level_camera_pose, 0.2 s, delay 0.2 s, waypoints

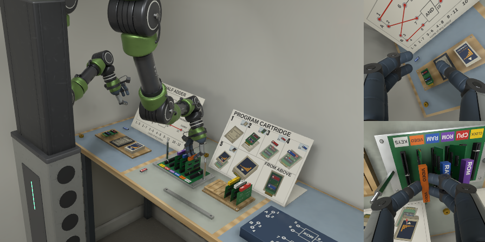R 96 851 1531, -8 99 9, -69 -12 71, 5, tips 0 -10 144, 12 11 146, -12 12 145. L -244 680 1774, 36 74 56, 13 56 -82, 37, tips 0 28 146, 12 -26 147, -12 -26 147. Base. Camera 1754, 2 41 91, 100 -5 0
R524713633492599509431488571005t500500500i500500500m500500500 L439670693536574556513556418037t500500500i500500500m500500500 B500500500

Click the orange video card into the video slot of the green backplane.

R523716632492599509431488571000t500531480i500471484m500474487
